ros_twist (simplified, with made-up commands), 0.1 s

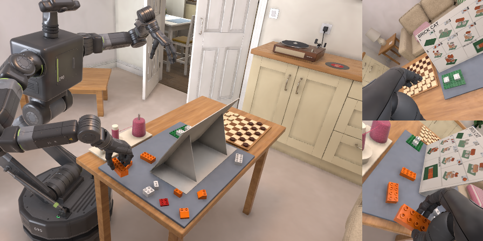R 505 -306 114, 0 -1 -100, 58 81 0, 27, tips 16 24 124, 24 66 126, 6 66 125, -10 43 56, -22 42 51. L 470 252 360, 0 0 -100, -98 17 0, 96, tips 15 12 123, 21 -106 124, 4 -106 125, -13 -107 122, -28 -104 102. Base. Camera 898 -1060 785, -19 85 -49, 96 27 8

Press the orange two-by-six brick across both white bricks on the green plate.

right_twist: {linear: {x: -0.001, y: 0.008, z: 0.003}, angular: {x: 0.00, y: 0.00, z: 0.00}}
right_gripper: {position: 0.012}
right_thumb: {thumb_x: 0.000, thumb_y: 0.000, thumb_z: 0.000}
right_index: {index_x: 0.000, index_y: 0.000, index_z: 0.000}
right_middle: {middle_x: 0.000, middle_y: 0.000, middle_z: 0.000}
right_ring: {ring_x: 0.000, ring_y: 0.000, ring_z: 0.000}
right_little: {little_x: 0.000, little_y: 0.000, little_z: 0.000}
left_twist: {linear: {x: -0.001, y: 0.010, z: -0.002}, angular: {x: 0.00, y: 0.00, z: 0.00}}
left_gripper: {position: 0.096}
left_thumb: {thumb_x: 0.000, thumb_y: 0.000, thumb_z: 0.000}
left_index: {index_x: 0.000, index_y: 0.000, index_z: 0.000}
left_middle: {middle_x: 0.000, middle_y: 0.000, middle_z: 0.000}
left_ring: {ring_x: 0.000, ring_y: 0.000, ring_z: 0.000}
left_little: {little_x: 0.000, little_y: 0.000, little_z: 0.000}
cmd_vel: {linear: {x: 0.065, y: 0.268}, angular: {z: -0.22}}
